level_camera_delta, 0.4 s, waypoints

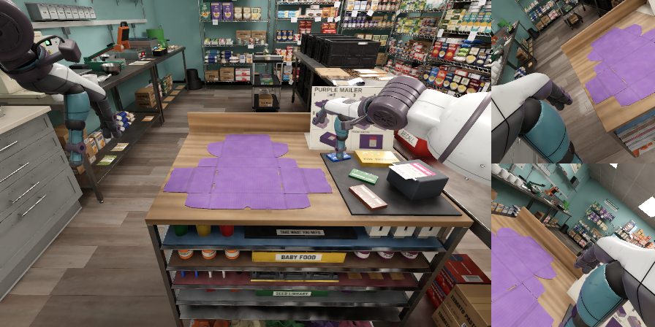R 253 311 670, -1 91 41, -28 -39 88, 119, tips 21 -14 152, 30 130 154, 6 130 154. L -315 229 458, -1 100 -6, 1 -6 -100, 119, tips 21 14 152, 30 -130 154, 6 -130 154. Base. Head 0 31. Camera 513, 0 52 85, 100 0 0

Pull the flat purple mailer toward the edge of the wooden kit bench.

R487544528471517499500t500500500i500500500m500500500 L538575620497499502500 B500500500
